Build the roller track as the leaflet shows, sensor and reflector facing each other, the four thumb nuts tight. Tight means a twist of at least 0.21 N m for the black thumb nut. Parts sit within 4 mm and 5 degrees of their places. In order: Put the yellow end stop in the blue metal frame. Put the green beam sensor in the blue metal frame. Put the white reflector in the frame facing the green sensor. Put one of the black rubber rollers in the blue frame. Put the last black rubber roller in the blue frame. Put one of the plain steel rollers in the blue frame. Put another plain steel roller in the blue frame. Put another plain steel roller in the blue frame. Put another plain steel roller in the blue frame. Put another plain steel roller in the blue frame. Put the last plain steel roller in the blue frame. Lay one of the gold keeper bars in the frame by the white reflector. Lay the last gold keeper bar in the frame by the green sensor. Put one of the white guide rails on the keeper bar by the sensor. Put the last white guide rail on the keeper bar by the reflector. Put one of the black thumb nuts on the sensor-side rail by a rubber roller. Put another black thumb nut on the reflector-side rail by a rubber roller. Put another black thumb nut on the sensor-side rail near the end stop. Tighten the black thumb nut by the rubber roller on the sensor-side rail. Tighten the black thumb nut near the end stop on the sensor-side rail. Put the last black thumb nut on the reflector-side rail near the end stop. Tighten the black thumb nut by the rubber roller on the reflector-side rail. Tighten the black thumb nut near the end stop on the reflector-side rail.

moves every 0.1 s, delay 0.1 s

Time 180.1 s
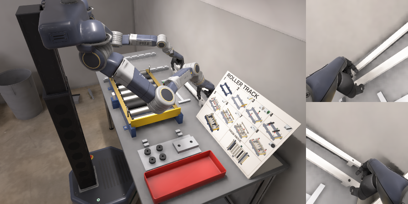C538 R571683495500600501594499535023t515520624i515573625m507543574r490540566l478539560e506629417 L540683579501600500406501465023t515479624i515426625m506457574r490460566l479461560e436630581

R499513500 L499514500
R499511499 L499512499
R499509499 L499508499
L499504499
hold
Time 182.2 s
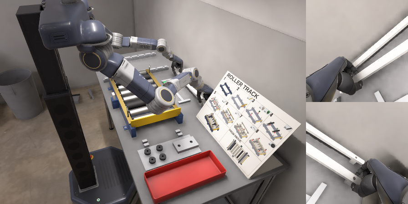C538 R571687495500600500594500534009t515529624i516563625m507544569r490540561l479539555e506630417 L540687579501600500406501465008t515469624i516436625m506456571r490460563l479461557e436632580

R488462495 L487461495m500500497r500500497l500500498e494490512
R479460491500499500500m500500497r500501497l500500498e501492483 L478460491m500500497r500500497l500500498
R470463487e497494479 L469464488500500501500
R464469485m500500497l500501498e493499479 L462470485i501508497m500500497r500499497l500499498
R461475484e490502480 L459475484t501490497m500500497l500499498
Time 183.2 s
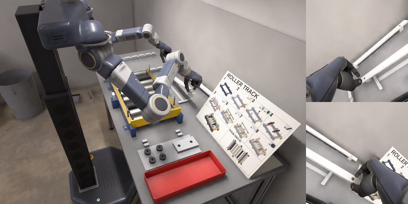C538 R551663486501600501594499535009t516529624i515562625m507545563r490542557l478541551e501629403 L518663570500600500407500465000t515462625i516443626m507456574r490460566l478461559e421632586

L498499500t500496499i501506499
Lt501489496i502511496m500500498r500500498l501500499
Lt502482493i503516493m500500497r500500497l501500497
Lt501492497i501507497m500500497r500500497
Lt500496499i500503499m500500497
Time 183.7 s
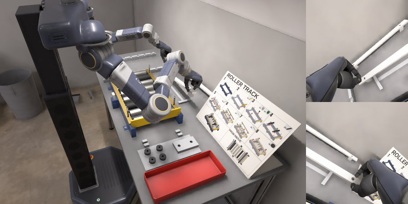C538 R551663486500600500593500536009t516529624i515562625m507545563r490542556l478541551e502629403 L518663570500600500406500465000t515457624i518447625m507456572r490460564l479461557e421632586

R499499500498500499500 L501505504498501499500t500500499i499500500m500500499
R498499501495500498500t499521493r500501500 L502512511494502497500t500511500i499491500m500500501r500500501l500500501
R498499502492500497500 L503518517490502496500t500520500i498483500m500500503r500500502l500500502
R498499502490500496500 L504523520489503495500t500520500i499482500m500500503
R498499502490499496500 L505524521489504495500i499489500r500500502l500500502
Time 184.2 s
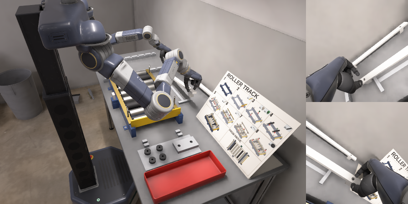C538 R551663487504599490594500535009t516529624i515562625m507545563r490543556l478541551e505627407 L520671576505599488405501468016t515474624i515431626m507456573r490460565l479461558e416635584

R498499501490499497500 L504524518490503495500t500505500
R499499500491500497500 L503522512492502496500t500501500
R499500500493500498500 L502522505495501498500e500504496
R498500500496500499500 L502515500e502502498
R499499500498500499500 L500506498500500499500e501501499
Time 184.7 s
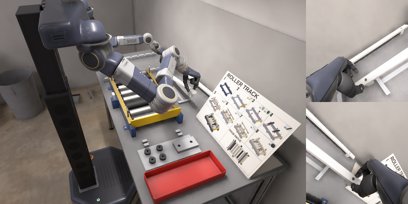C538 R550663487509597476593500536009t516529624i515562625m507545563r490543556l478541551e509624412 L523682582509596475404502471022t515479624i515427626m507456574r490460566l479461559e414638582

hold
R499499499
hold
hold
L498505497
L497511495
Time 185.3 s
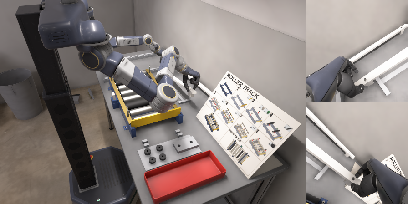C538 R550663487509596475593500536009t516529624i515562625m507545563r490543556l478541551e509624412 L522683581510596475404503471022t515479624i515427626m507456574r490460566l479461559e414639581

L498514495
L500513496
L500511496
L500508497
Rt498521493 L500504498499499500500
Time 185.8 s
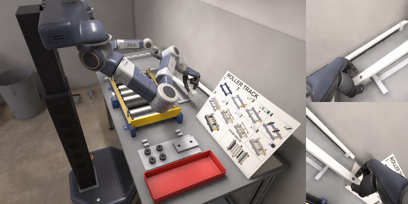C538 R550663487509597476593500536009t516529624i515562625m507545563r490543556l478541551e509624412 L522689579510596475404503472022t515479624i515427626m507456574r490460566l479461559e414641579

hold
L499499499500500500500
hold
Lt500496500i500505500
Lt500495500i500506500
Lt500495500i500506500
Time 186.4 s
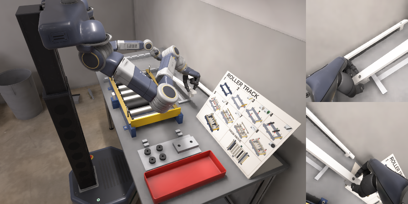C538 R550663487509597476593500536009t515529624i515563625m507545563r490543556l478541551e509624412 L522691579510596475404502471019t515477624i515430626m507456574r490460566l479461559e414641579

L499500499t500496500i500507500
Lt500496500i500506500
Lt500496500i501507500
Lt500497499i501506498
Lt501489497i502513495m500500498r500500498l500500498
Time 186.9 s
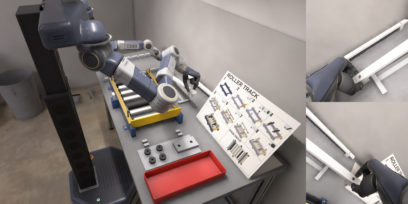C538 R550663487509597476593500536009t515529624i515563625m507545563r490543556l478541551e509624412 L522691579510596475404502471011t515473625i515437626m507456574r490460566l479461559e414641578

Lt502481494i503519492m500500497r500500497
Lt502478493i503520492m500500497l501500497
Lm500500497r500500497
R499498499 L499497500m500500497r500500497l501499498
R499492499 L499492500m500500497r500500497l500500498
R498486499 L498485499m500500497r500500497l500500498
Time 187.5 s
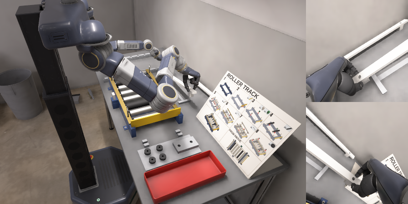C538 R550663487509597476593500536009t515529624i515563625m507545563r490543556l478541551e509624412 L522690579510596475404502471009t515472624i515439625m507456569r491460561l479460555e414641578

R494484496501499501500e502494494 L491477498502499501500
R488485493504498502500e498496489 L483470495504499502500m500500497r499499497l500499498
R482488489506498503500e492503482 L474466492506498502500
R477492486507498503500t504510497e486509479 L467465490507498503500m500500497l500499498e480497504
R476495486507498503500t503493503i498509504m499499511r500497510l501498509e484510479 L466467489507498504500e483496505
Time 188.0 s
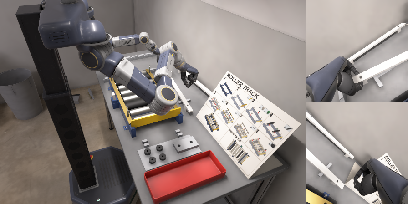C538 R545656484507598482592500538000t512541621i517550621m507545563r490543556l478541551e508623407 L514676577508598482405502469009t515472624i515439625m507456565r490459558l479460552e408640580

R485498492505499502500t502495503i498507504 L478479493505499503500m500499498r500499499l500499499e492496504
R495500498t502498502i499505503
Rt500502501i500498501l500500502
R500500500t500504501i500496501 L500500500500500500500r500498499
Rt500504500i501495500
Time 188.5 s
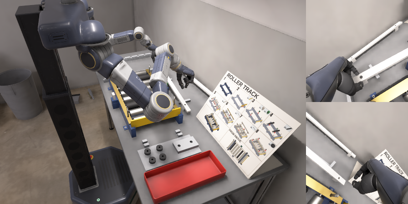C538 R540655481505599488592500539000t515538624i516556626m506544574r490540566l479539559e503626401 L507670575505599487406501467010t516472624i515439625m507455562r490458556l478459551e403639581

R498500499t500495500i500501500
R500505500501500500500t500486500i498517500 L498501500
R502511502502500500500t500481500i498520499 L499504501499500500500
R503516502503501501500i499515499 L500508503497501499500
R503519503503501501500 L500511504496501499500
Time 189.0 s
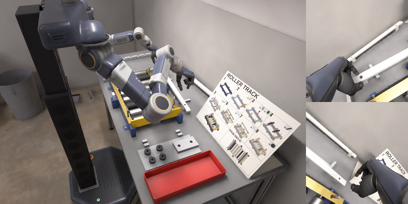C538 R540658482505599490592500539017t515525624i515569626m506544574r490540566l479539559e502627401 L507671575506599486406501467010t516472624i515439625m507455562r490457556l478458551e403640580

R503520503503501501500 L499514505496500499500
R503522503504500501500 L499516505495500499500
R504522503504500501500e492508499 L499519505494501498500
R504521503504501501500e494507500 L500520505495501498500
R503520503503501501500e493508501 L500520504495500499500
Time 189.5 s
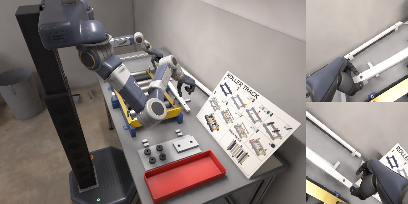C538 R543670484502600496592500538023t515520624i515573625m506544574r490540566l479539559e497633401 L507680578508597477405500468010t516472624i515439625m507455562r490457556l478458551e400643577

R503518502503501501500e493507501 L500518504495500499500
R502516502 L500516503495501498500
R501515501502500500500 L499513502496501498500
R500514501 L499509501
R499512499 L500505501499500500500
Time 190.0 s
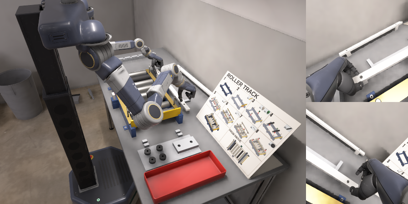C538 R544680486500600500593500537023t515520624i515573625m506544574r490540566l479539559e494636401 L507689579510594469405500469010t516472624i515439625m507455562r490457556l478458551e400645574

R499506500
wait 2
R499499499
R499500499 Lt500483495i503515495
R498502500 Lt500494499i501505499
R498504500 Lt500501500i500499500
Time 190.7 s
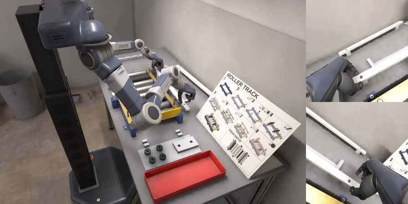C538 R544682486500600500593500537023t515520624i515573625m506544574r490540566l479539559e492638401 L507690580510594468405500469010t516472624i515439625m507455562r490457556l478458551e400645574

R497506501500501500500 Lt500502500i499498500
R497507501 L499500499t500503500i499497500
R498508500 L499500498504499501500t500504500i500496500
R499508500 L499500496509498503500t500507500i500491500m500501505r500502504l500501501e502499502
R499507499 L499500494513498504500t500504500m500501504r500501503l501502505
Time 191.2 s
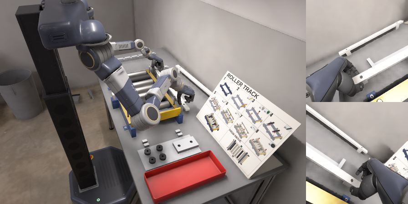C538 R543686486500600500593500536023t515520624i515573625m506544574r490540566l479539559e491639402 L507690580510595471405500468016t516476624i515435625m507455562r490457556l478458551e400645574

R499506499 L500500495514498504500m499502507r500502507l500501504
R499506499 L500500495513498504500t499500500i500498500m499501507r500500504l500501503
R499506500e500500500 L500500496511498504500r500500504l500500502
R499505500e501499500 L499501497509498503500r500500502
R500503499 L499500497507499502500m500499502r500500502l501500502
